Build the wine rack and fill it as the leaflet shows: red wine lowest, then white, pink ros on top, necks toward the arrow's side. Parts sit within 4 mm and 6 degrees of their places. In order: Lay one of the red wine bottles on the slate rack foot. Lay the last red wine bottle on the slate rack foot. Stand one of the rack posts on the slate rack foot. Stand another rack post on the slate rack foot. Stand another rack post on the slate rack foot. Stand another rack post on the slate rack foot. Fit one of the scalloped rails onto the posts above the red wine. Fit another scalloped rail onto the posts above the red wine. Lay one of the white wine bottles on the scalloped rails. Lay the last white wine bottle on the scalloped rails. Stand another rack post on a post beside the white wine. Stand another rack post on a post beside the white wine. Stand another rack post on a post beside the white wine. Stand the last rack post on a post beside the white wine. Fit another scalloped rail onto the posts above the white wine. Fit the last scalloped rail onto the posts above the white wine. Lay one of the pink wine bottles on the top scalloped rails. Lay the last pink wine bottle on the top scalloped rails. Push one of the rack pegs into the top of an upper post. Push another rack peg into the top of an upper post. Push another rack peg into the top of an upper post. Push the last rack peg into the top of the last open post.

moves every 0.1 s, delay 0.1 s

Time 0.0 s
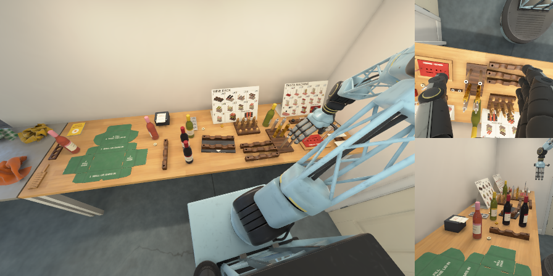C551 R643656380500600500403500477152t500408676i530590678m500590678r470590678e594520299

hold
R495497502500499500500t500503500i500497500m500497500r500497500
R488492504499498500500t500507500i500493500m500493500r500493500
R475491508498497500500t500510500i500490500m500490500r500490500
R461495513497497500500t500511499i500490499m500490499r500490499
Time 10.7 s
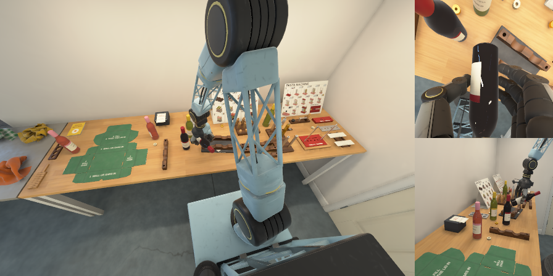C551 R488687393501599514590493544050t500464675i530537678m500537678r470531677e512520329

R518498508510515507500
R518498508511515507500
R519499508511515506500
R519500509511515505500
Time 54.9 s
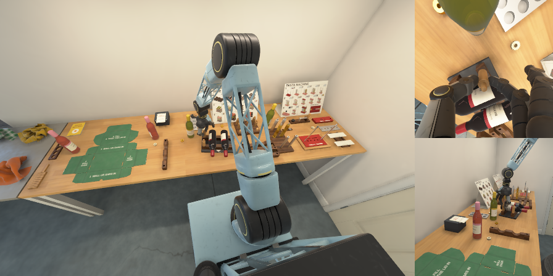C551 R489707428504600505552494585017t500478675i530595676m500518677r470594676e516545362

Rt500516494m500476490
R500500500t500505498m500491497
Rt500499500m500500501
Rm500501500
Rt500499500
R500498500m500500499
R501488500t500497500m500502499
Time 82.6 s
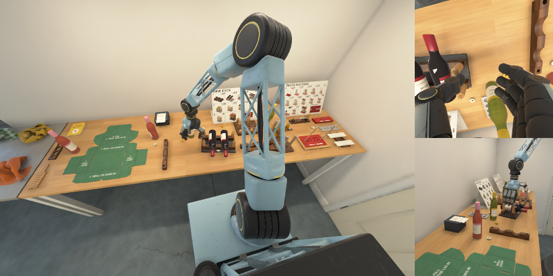C551 R466690405495600501401495512066t500448676i530538678m500537678r470536678e532536355

R445500486500491500500t500512500i500495500m500496500r500497500e473511507
R446500486500491500500t500512500
R446500486500491501500t500503500i500499500m500499500r500499500
R446500485500491501500t500507498i500495499m500495499r500495499
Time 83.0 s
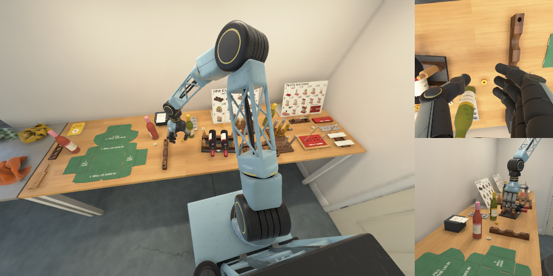C551 R443690399495600500400495499049t500460676i530532678m500532678r470532678e520540358

R446500485500492500500t500502500i500499500m500499500r500499500
R448501486500493500500t500505500
R457509490t500502500i500500499m500499500r500499500
R471517493500498501500t500510498i500496499m500496499r500496499
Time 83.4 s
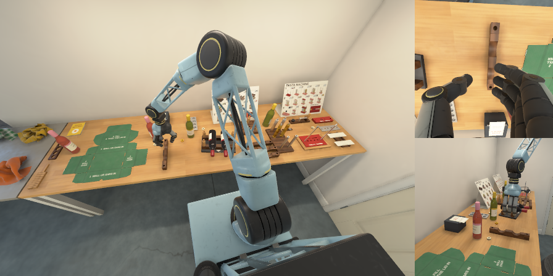C551 R422691394496600499401495488044t500464676i530530678m500531678r470531678e507545359

R485520496t500502500i500501500m500501500r500501500
R495517498
R500510500
hold
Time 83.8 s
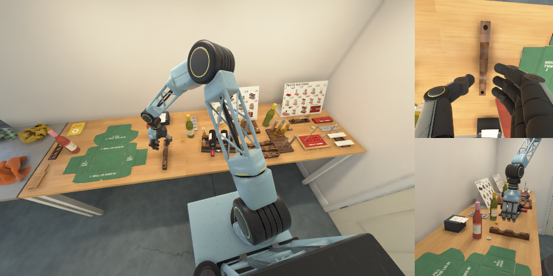C551 R416698392495600499401495488040t500467675i530530678m500531678r470531678e499551361

hold
hold
hold
R500508499t500501500i500499500m500498500r500499500
R499518498500499500500m500499500r500500501
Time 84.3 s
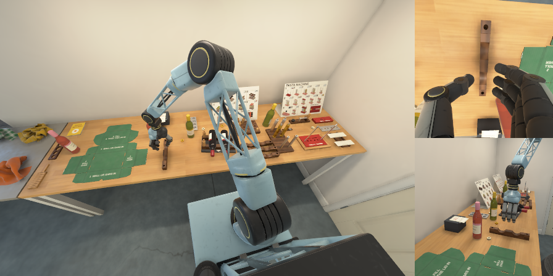C551 R416699392495600499401495488041t500467676i530531678m500531678r470531678e499551362

R499527498t500506499i500497500m500497500r500498500
R499531498t500500501i500500501m500500501r500501500
R500533498t500504499i500498499m500497499r500497499
R499532499t500499500i500501500m500501500r500499500e488520509
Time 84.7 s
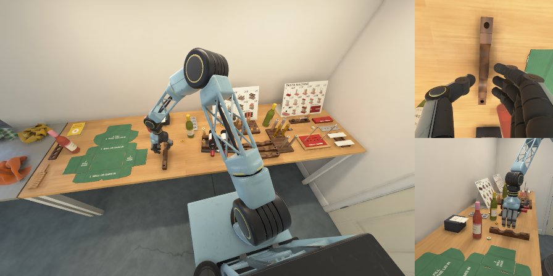C551 R416710392495600499401495487037t500469676i530530678m500530678r470531678e495557364

R498529500i500500499m500500499e490518508
R499524500i500501500m500501500e491515506
R499517500e493511504
R500512499e495507502
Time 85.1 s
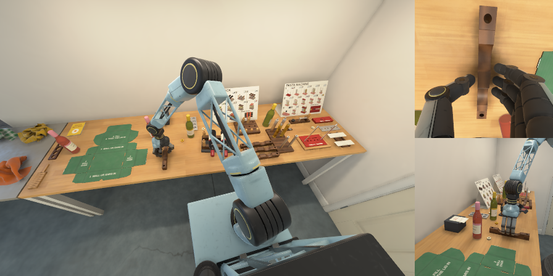C551 R415721391495600499401495487037t500469675i530529678m500529678r470530678e491564368

R500507500e497504501
Re499501500
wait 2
Rt500501500i500499500m500499500r500499500
Rt500504500i500496500m500496500r500495500
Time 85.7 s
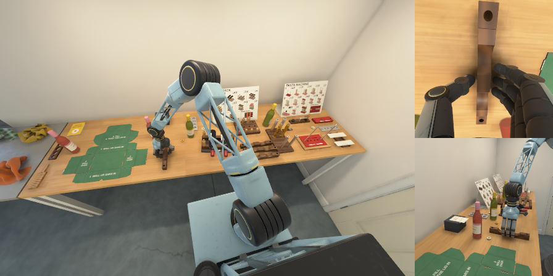C551 R415724391495600499401495487037t500469675i530529678m500529678r470530678e489566368

Rt500508500i500492500m500492500r500492500
Rt500510500i500490500m500490500r500490500
Rt500506498i500498499m500497499r500497499
Rt500514495i500494498m500494498r500494498
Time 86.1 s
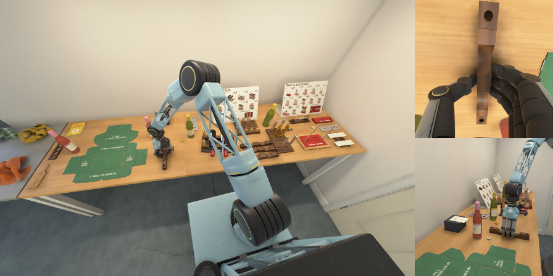C551 R415724391495600499401495487025t500475676i530523678m500523678r470523678e489566368

Rt500524489i500489496m500489496r500489495
Rt500525488i500487495m500487495r500487495
Rt500525489i500485495m500485495r500485495
hold
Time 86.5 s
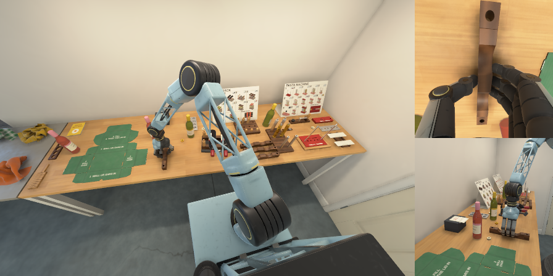C551 R415724391495600499401495487022t500477674i530523677m500523677r470522677e489566368

hold
R500488500
R500475500500501500500
R501460500500504500500
R501452499500507500500
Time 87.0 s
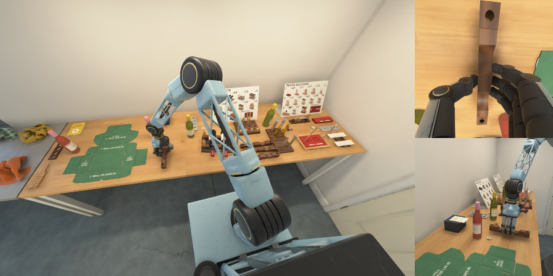C551 R415718391495600499401495488022t500477674i530523677m500522677r470522677e491563367

R500447500500512500500
R503448500500517499500
R510452502500519499500
R519457504500519499500e520470480
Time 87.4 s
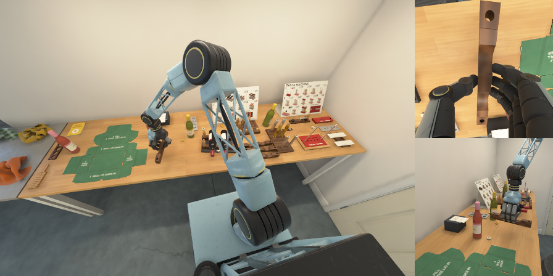C551 R416697391495600501400495507022t500477674i530523677m500522677r470522677e496550359

R532465506500519499500
R540474507499519499500
R545483508499519499500
R547490509500519500500
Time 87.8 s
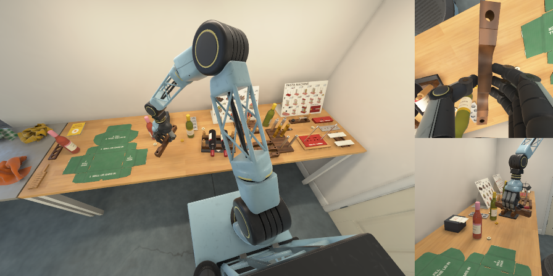C551 R429683394496600502406496533022t500477674i530523677m500522677r470522677e505538351

R548495509500519500500
R549497509500520499500
R548499510500520499500
R549500512500519499500
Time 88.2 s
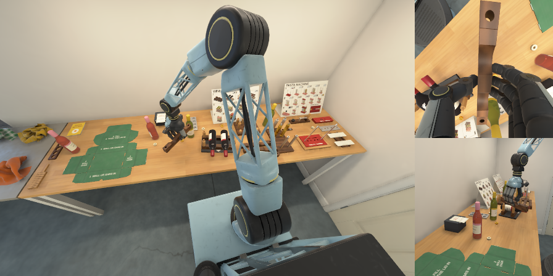C551 R449682397497600503419496558022t500477674i530523677m500522677r470522677e513530345

R548499514500519500500
R547499516500519500500
R546499518501519500500
R544499520501519500500
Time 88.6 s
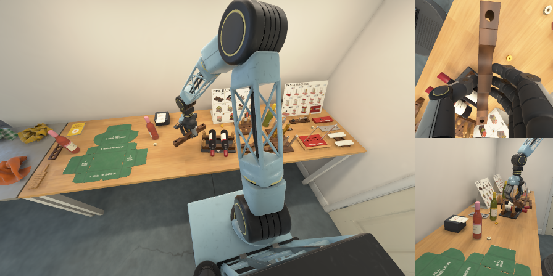C551 R468681403498600504438495578022t500477674i530523677m500522677r470522677e520527343

R544500522501519499500
R544500524501519499500e515501505
R542499526501519500500e516502506
R542499527501519501500
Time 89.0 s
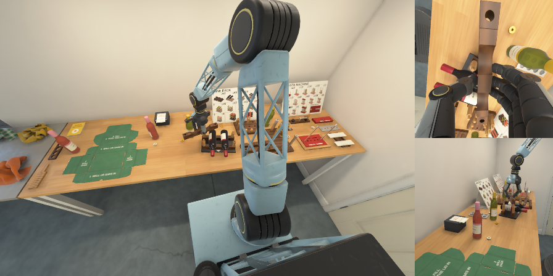C551 R486682413499600506461495592022t500477674i530523677m500522677r470522677e527526343

R540500528501519500500
R540500529501519500500
R540499531501518500500
R542499531501516500500
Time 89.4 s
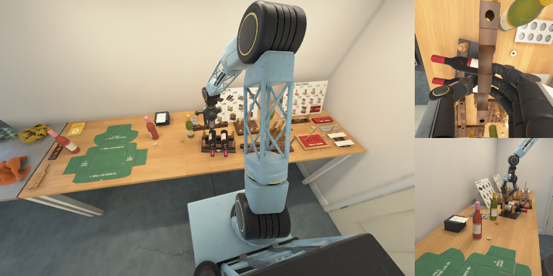C551 R503682425500600507487493599022t500477674i530523677m500522677r470522677e532528346

R538500529501511500500
R532503524501506500500
R520507515
R509511506
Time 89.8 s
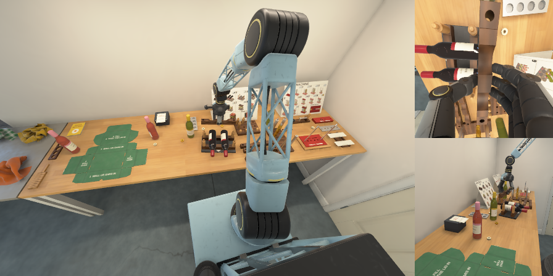C551 R518682436500600507502493600022t500477674i530523677m500522677r470522677e537532350

R501509501
hold
hold
hold
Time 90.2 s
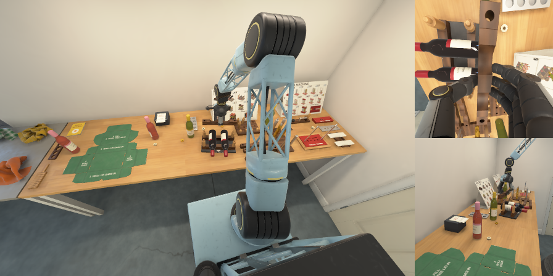C551 R519685437501600507501492600022t500477674i530523677m500522677r470522677e538534353

hold
hold
hold
R499504491500501501500
R499509481
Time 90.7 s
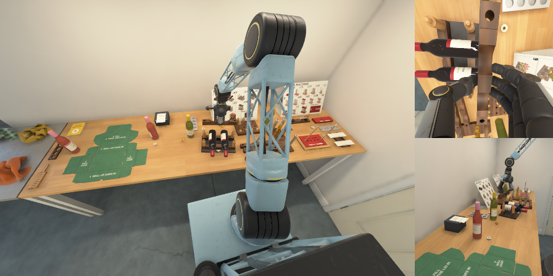C551 R519685436501600508501492600022t500477674i530523677m500522677r470522677e538534353

R499512475500501501500
R499513477
R499514485
R499514493
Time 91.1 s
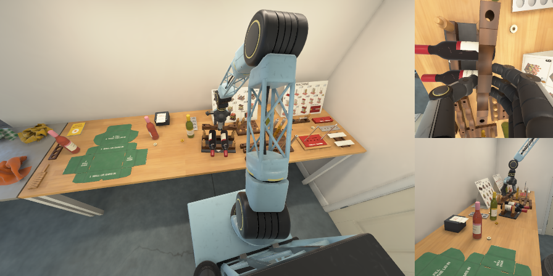C551 R518691427500600508503492600022t500477674i530523677m500522677r470522677e537532351

R499512498
R500510499
hold
R500502500t500524491i500485495m500485495r500485495
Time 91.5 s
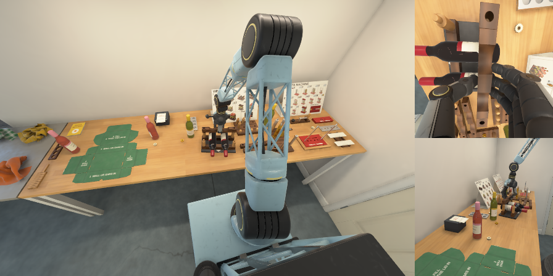C551 R518695426500600508503492600022t500477674i530523677m500522677r470522677e536534353

hold
hold
hold
hold
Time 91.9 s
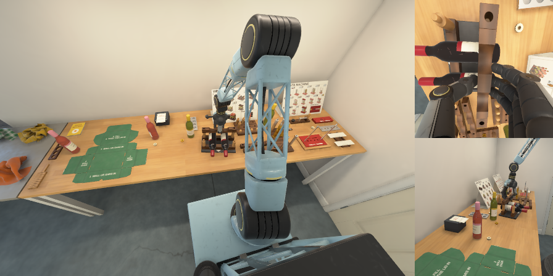C551 R518696426500600508503492600022t500477675i530522677m500522677r470522677e536534354

hold
R500496500
R500492500
R500493500
R500497500500500501500
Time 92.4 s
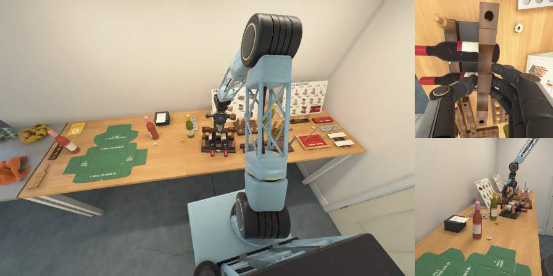C551 R518694426500600508503492600022t500477675i530522677m500522677r470522677e536534353

R499501501
R500502500
R500504500
R500505500
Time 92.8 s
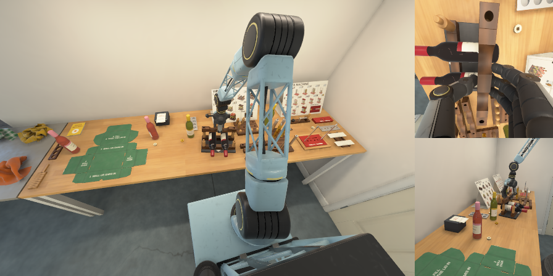C551 R518694427499600508503492600022t500477675i530522677m500522677r470522677e537534353

R500504500
hold
hold
hold
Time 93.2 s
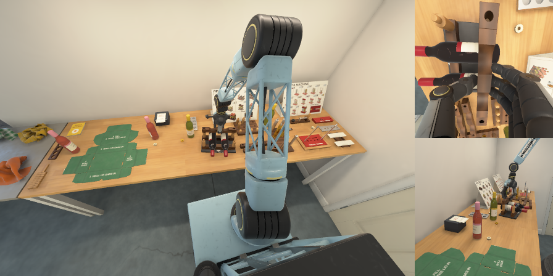C551 R518696426499600508503492600022t500477675i530522677m500522677r470522677e536534354

R500505500
R500509500
R500508500
hold
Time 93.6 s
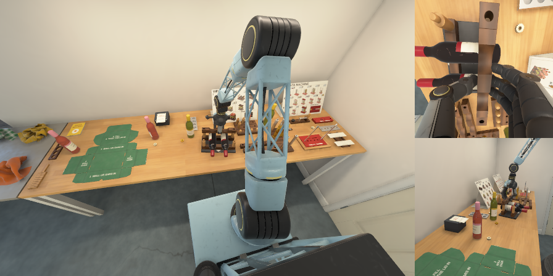C551 R518698427499600508503492600022t500477675i530522677m500522677r470522677e536536355

R500502499
hold
Rt500518493i500489497m500489497r500489497
R500501500t500506498i500496499m500496499r500496499
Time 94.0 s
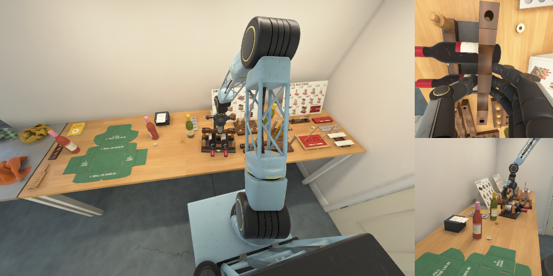C551 R518698427499600508503492600022t500477675i530522677m500522677r470522677e536536355

R500500500t500499500i500501500m500501500r500501500
hold
Rt500499500i500501500m500501500
Rr500501500
R500498500t500497500i500503500m500503500r500503500
R500490500t500494500i500505500m500506500r500505500
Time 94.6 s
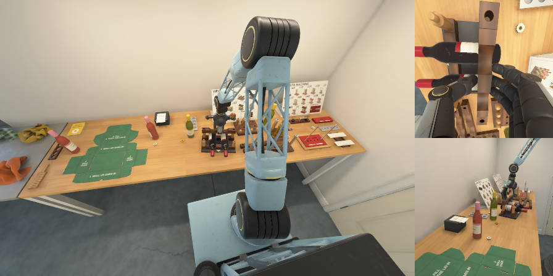C551 R518698427499600508503492600026t500475675i530524678m500524678r470524678e536536355

R501480499t500493500i500505500
R509471494t500496500m500503500
R519470487500499499500
R532480479501498498500
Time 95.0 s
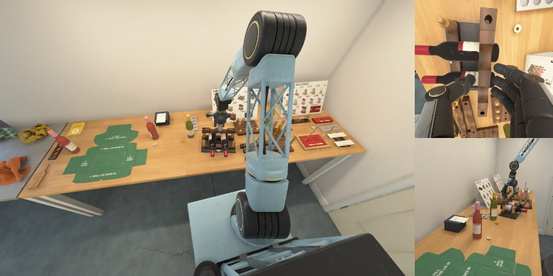C551 R519691426499600508503492600037t500469675i530529678m500529678r470529678e537531350

R541493473502498497500
R546501470502498496500
R547502470502497496500
R547503469502497496500
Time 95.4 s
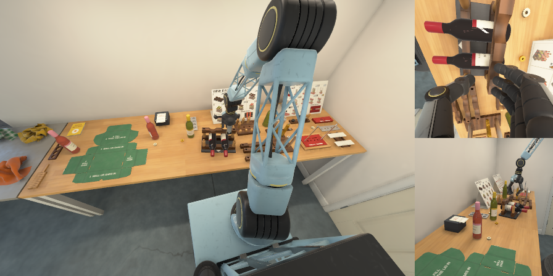C551 R534686416503599510500490599037t500469675i530530678m500529678r470529678e542524341

R546503470502497495500
R546503470502497495500
R546503470502497495500
R547503469502498495500
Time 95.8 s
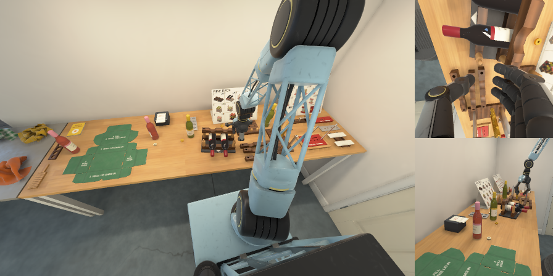C551 R553687403508599514494486599037t500469675i530530678m500529678r470529678e546520334

R547503469502497495500
R546503469502497495500
R547503469502497495500
R546502470502498495500
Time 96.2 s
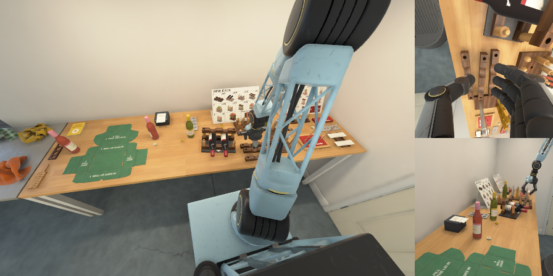C551 R573689391514597518489483598037t500469675i530530678m500529678r470529678e550518329

R544504471501498496500
R535511477501499497500
R525519484
R512521493
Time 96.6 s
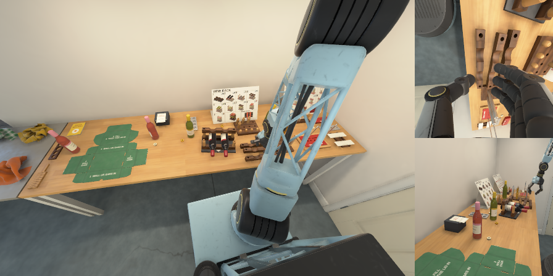C551 R591691380518596521485482597037t500469675i530530678m500529678r470529678e555518328

R504517498
R500509500
hold
hold
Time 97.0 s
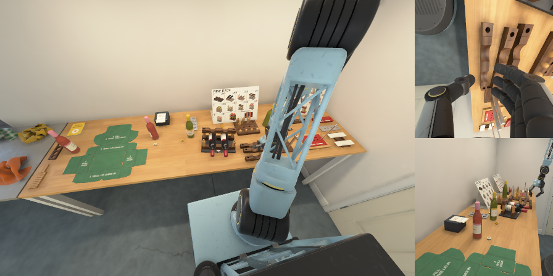C551 R594698377518596521485482597037t500469675i530530678m500529678r470529678e555522335

R500500500
R500502500i500499500m500499500r500499500
R502509502t500501500m500500501
R503516505t500506499i500497500m500497500r500497500
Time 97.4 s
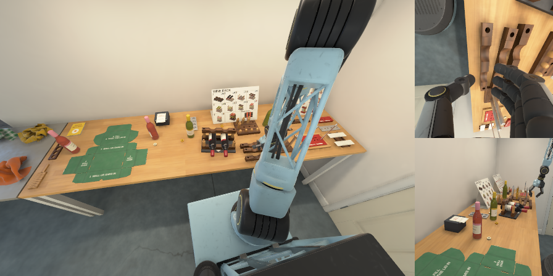C551 R594698378519596521485482597037t500469675i530530678m500529678r470529678e554522336

R504521507499499499500t500502500i500498500m500498500r500499500
R504521507t500504499i500498499m500497499r500497499
R503522506t500499501i500500501m500499500r500501500
R504522506r500501500e498521526
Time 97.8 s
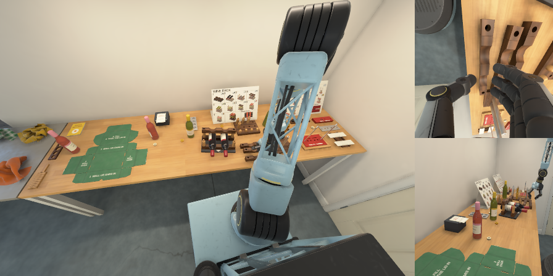C551 R595706380519596520484483597032t500472675i530527678m500527678r470527678e554529346

R505523506i500501501r500501501e498522526
R504522505e500521524
R504522504m500501500e501521522
R504520504e500520520
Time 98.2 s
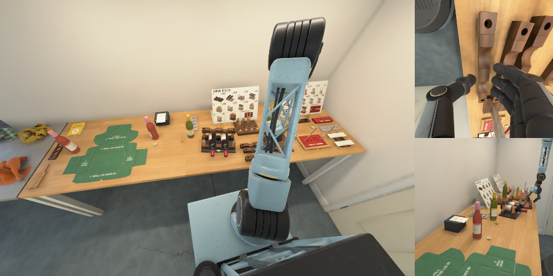C551 R597715382519596520485483597033t500471676i530528678m500527678r470528678e554538356

R504517504e500518517
R503513503e500513512
R501507501e500508507
Re500503502
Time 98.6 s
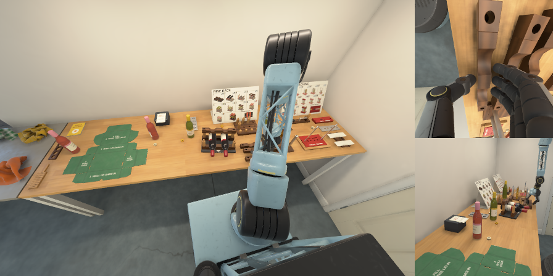C551 R598723384519596520485483597034t500470676i530528678m500528678r470528678e555545363

hold
hold
Rt500502500i500497500m500499500r500498500
R500500500t500505500i500494500m500495500r500494500
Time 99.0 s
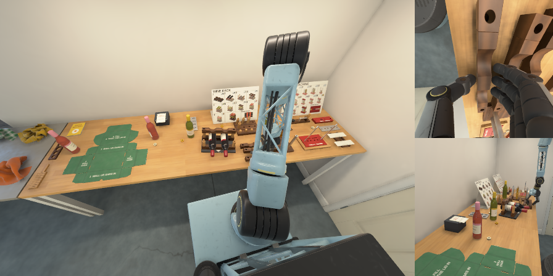C551 R598723384519596520485483597034t500470676i530528678m500528678r470528678e555545363

Rt500505500
Rt500505500i500494500m500495500r500494500
Rt500501500i500495500m500495500r500495500
Rt500501500i500499500m500499500r500499500
Rt500511496i500494498m500495498r500494498
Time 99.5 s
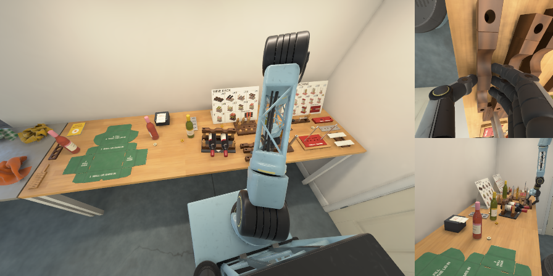C551 R598723384519596520485483597026t500474676i530521679m500523678r470522679e555545363

Rt500521492i500490496m500491497r500490496
Rt500525489i500488495m500489496r500488495
Rt500523491
hold
hold
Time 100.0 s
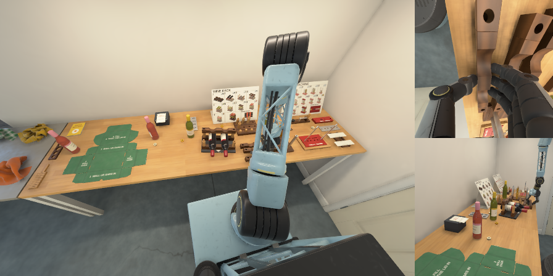C551 R598723384519596520485483597023t500476675i530520678m500522678r470521678e555546363

R500490500
R499480500
R494470502
R486465504
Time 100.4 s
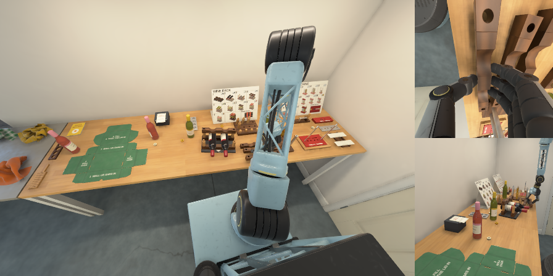C551 R598718384520596520485482597023t500476675i530520678m500522678r470520678e555542360

R475461509500502500500
R466459512500503500500
R461459515500504500500
R459461515500503500500
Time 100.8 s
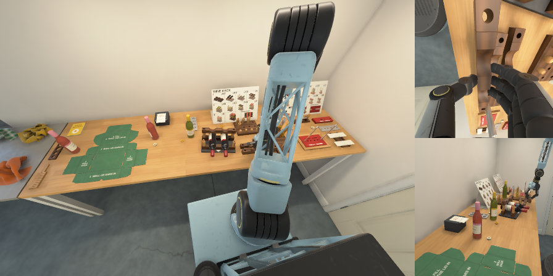C551 R587702388520596520487482598023t500476675i530520678m500522678r470520678e548529346

R458464516500503500500
R455467517499504500500
R452472518499504500500e478487477
R450477518500503500500e479492482
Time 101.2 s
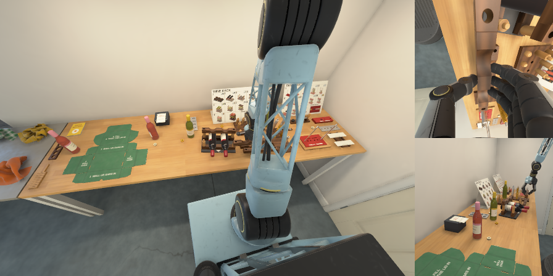C551 R569688395521596519492483598023t500476675i530520678m500522678r470520678e536519333

R449483519500503500500e476496489
R447487520500503501500e473500495
R446493521500504501500e473504501
R446497520500504500500e473507505
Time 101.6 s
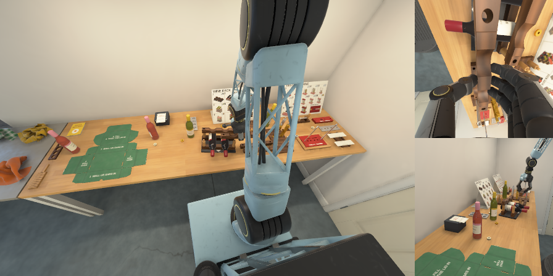C551 R548681402522596517497483598023t500476675i530520678m500522678r470520678e526517328

R446499520500503500500e473509507
R446499520500503500500e473509508
R451500518
R459502515m500488496r500489497
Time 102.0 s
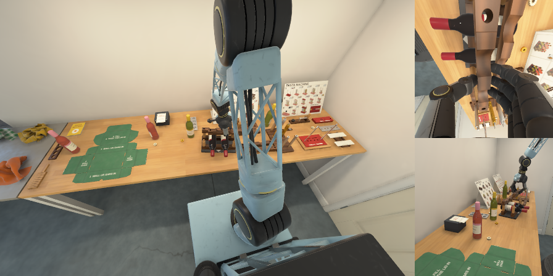C551 R526680410523596516502483599023t500476675i530520678m500522678r470520677e515520330

R476507509
R491511504
R499510501
hold
